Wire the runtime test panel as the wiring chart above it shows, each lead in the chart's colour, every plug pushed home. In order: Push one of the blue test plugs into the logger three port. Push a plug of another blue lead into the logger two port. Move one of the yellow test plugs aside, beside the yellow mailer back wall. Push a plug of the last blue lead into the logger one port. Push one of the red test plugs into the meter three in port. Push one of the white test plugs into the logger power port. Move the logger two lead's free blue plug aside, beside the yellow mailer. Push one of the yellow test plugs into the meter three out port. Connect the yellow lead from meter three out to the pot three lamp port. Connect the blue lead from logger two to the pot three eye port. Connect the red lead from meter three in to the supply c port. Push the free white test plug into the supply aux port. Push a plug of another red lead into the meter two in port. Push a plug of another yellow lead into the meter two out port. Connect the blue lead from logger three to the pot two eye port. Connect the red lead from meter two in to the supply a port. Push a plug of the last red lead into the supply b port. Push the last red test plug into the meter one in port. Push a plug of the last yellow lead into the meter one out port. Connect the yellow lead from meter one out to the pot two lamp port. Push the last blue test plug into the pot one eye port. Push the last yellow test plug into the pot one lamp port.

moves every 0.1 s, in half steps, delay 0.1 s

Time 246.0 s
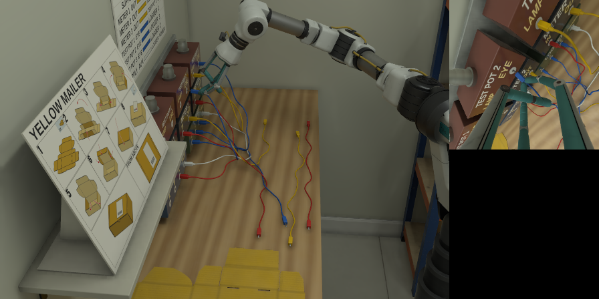C532 R471693653440580508579560489034t500553654i505506698m492504698e593668674

R505496498
R516498498
R526494499
R530490501
R526486499
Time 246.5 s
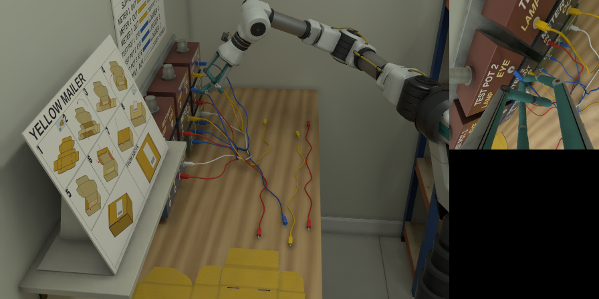C532 R474693653439579509578561489031t500553654i506500697m493498697e596669675

R519488497
hold
hold
hold
hold
R500500496
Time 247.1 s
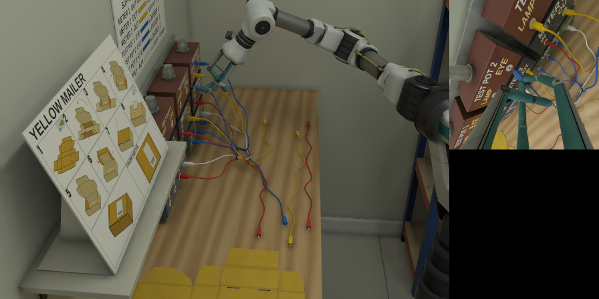C532 R476692653439579509578561489031t500553654i506500697m493498697e597669676

R497504492499500502500
R490508492
R488508493
R484506496
R486502497
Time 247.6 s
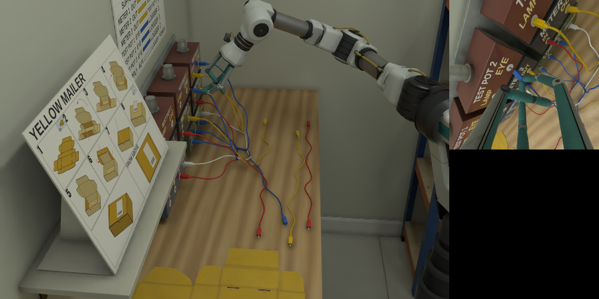C532 R474694652439579508578562489031t500553654i506500697m493498697e596669675

R489496500
R491492501
R492488505
R490486505
R492484505
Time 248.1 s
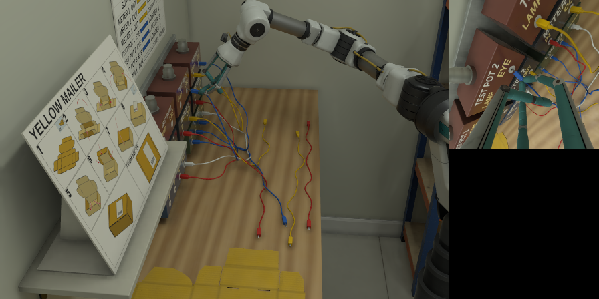C532 R472693652439579508578561489032t500553654i505503697m492501697e594668675

R492486505
hold
R492492503
hold
hold
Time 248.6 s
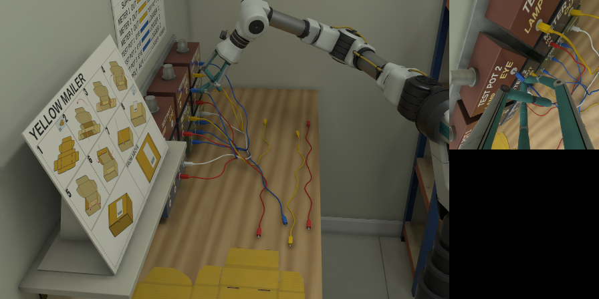C532 R472692653439579508578561489033t500553654i505505697m492504698e593668674

hold
R494498500
hold
R500498500
R511500498
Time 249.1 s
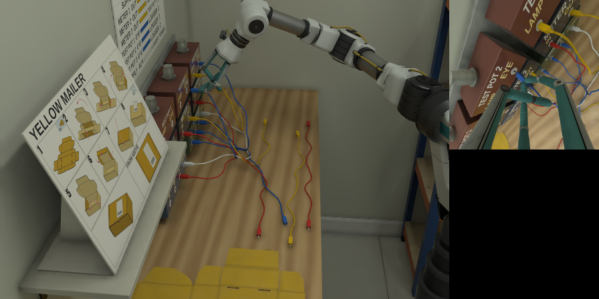C532 R472692653439579508578561489033t500553654i505504697m492503697e593668674

R522498498
R529492498
R528488500
R522486498
hold
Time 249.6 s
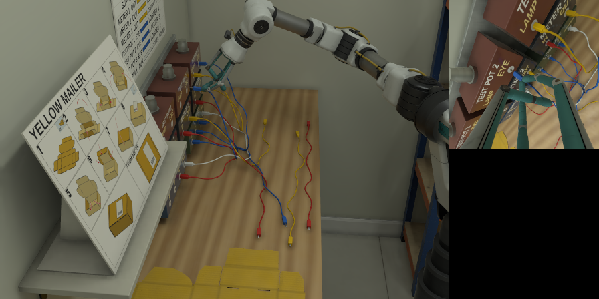C532 R475691653439579508578562489030t500553654i505499696m494499697e597669676

R508494497
R505496498
hold
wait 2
R499500497
R497504497
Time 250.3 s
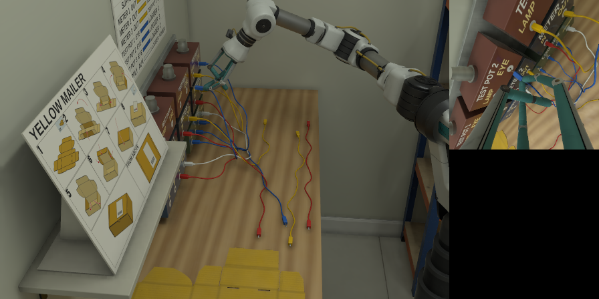C532 R476691653439579508578562489030t500553654i505499696m494499697e598669676

R493510497
R493510497
R493508497
R495504496
R499502497
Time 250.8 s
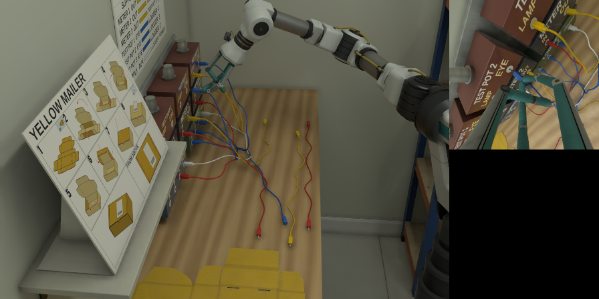C532 R474694653439579508578562489030t500553654i505499696m494499697e597669676

hold
hold
hold
R499498497
R496498499
R494498500
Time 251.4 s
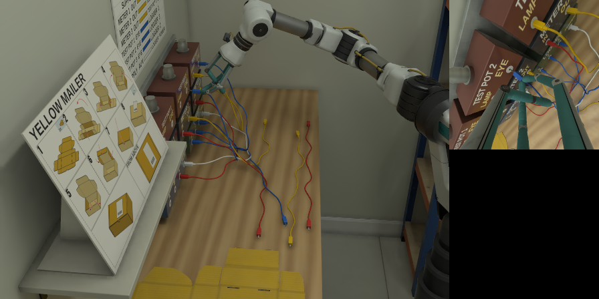C532 R474694653439579508578562489030t500553654i505499696m494499697e596669675

R494496500
hold
hold
hold
hold
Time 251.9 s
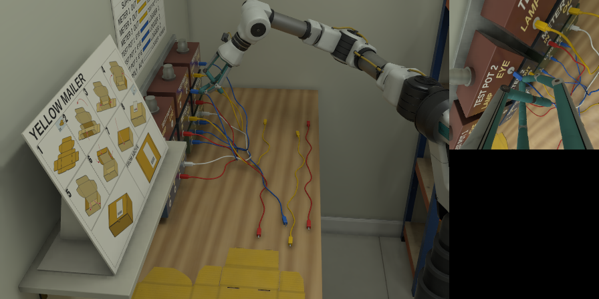C532 R472694653439579508578562489030t500553654i505499697m494499697e595669675

R503498497
R501498496
R499498497
R496496499
hold
hold
